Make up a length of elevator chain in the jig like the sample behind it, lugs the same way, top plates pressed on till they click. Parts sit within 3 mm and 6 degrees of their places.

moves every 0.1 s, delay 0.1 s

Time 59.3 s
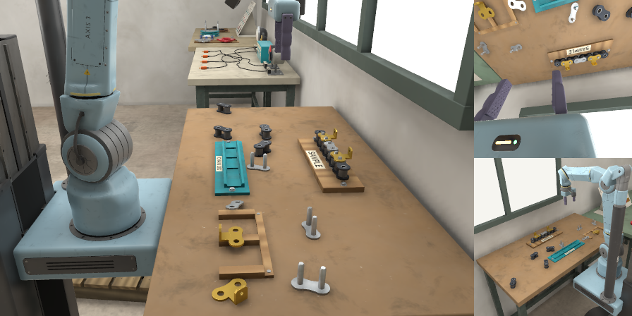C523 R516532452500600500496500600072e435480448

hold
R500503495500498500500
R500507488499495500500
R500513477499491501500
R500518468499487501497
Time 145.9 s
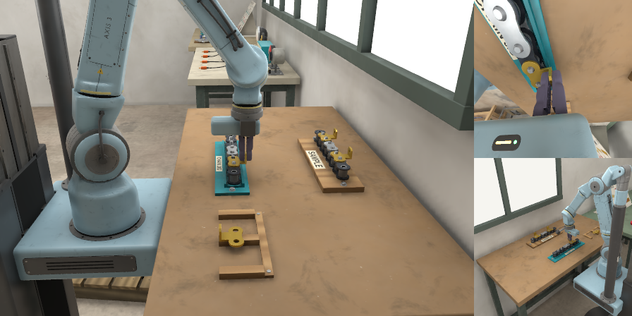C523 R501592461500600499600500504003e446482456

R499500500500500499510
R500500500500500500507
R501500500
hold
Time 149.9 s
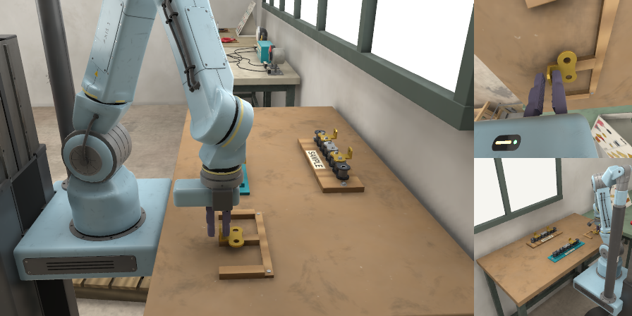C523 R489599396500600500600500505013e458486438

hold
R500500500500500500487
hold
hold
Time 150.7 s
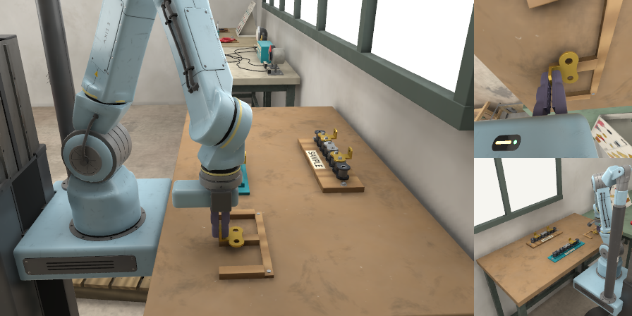C523 R489599396500600500600500505003e458486438

hold
R500491500
R500482502500498500500
R500474511500490499500
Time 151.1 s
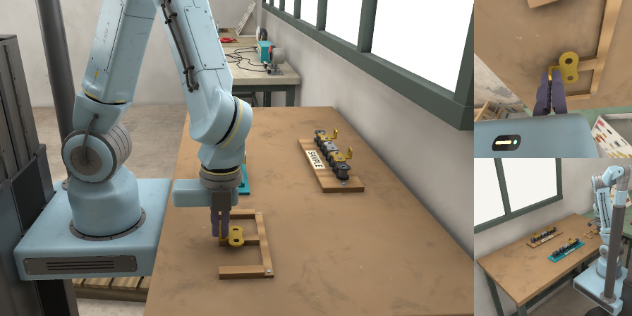C523 R489597396500600500600500505003e455485439

R502471521500481500500
R503476529500473500500
R504484534500468500500
R504491537500466500500
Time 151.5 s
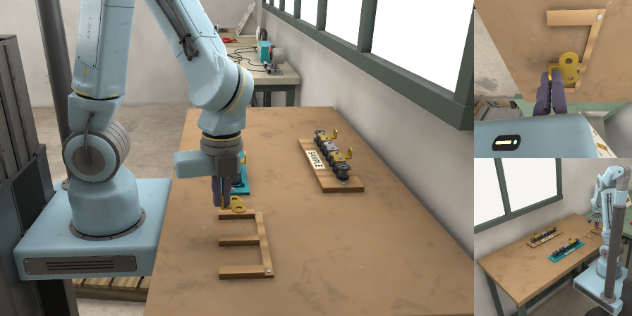C523 R490586406500600500593500537003e440481443

R503496537500466500500
R504498537500465500500
R504497537501465500500
R504497537501466500500
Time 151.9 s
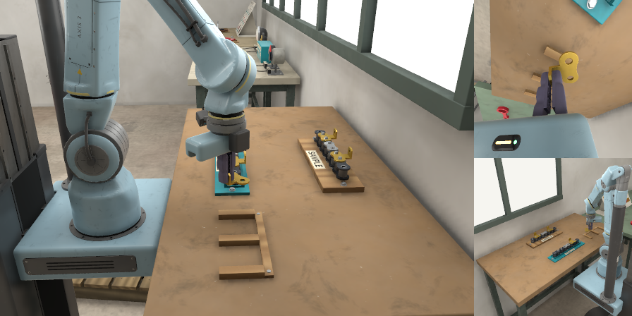C523 R492584422500600499562500578003e434480445

R503497537500466500500
R503498537500466500500
R503498536501466500500
R504498537501466500500
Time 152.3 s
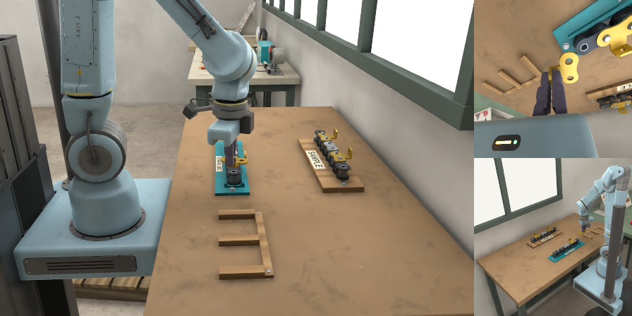C523 R493583438500600500515500599003e431479447

R504497538500465500500
R504497537500466500500
R503497537500466500500
R503498537501466500500
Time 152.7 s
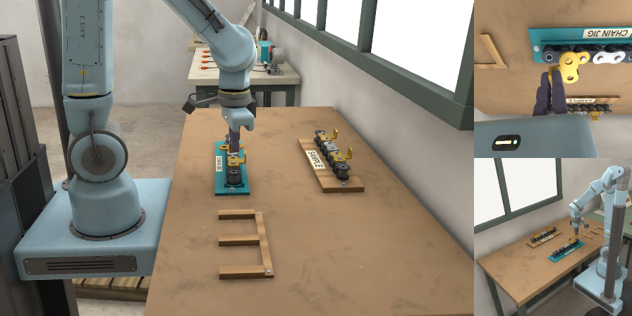C523 R495582454500600499463500593003e432479449

R504498536501466500500
R504498536500466500500
R504497537500466499500
R503498537500465500500
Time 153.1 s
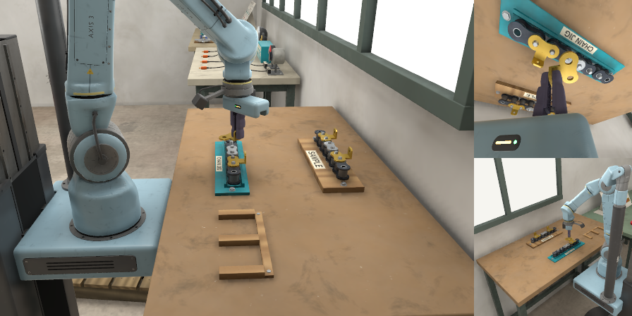C523 R496581470500600499422501562003e435480453

R503499536500466500500
R504503535501467500500
R503506532501470500500
R503512525500477500500
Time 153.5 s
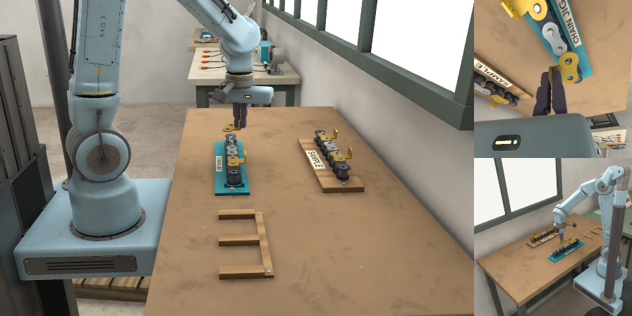C523 R498581486501600500401501516003e440481458

R502517518500484500500
R501515509500491500500
R500509502
R500505500
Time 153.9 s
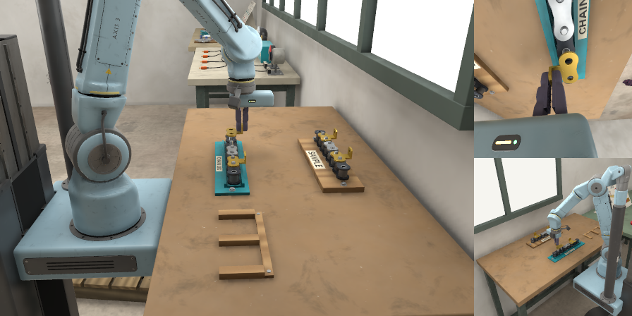C523 R499587492501600499400501495003e446483462

R500504500
hold
hold
R500500500
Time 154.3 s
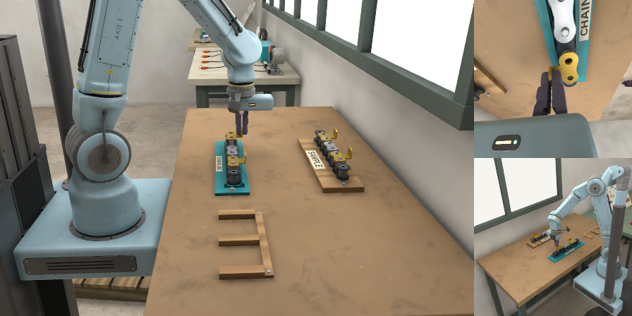C523 R499589492501600500400501495003e446483462

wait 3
R500501499
R500502499
R500504499500501500500
R500504500
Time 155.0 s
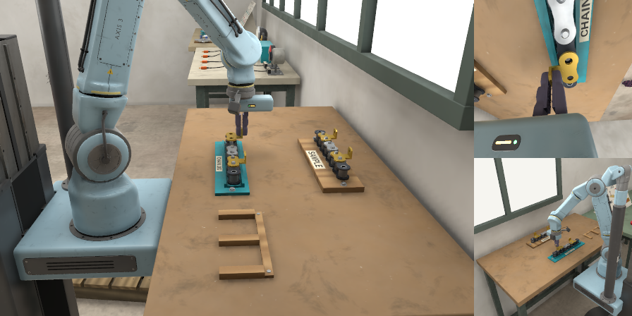C523 R499590492501600499400501496003e447483462

R500505500
R500505500
R500504500
hold
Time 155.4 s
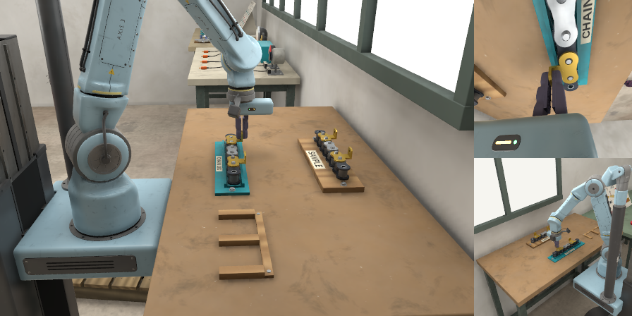C523 R499592492501600500400501496003e448484463

hold
hold
R500502500
R500505500
R500506500
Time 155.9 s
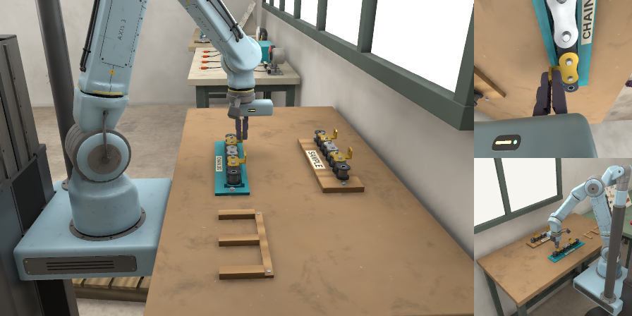C523 R499592492500600500400500496003e449484463

R500508500
R500511500
R500512500
R499513500
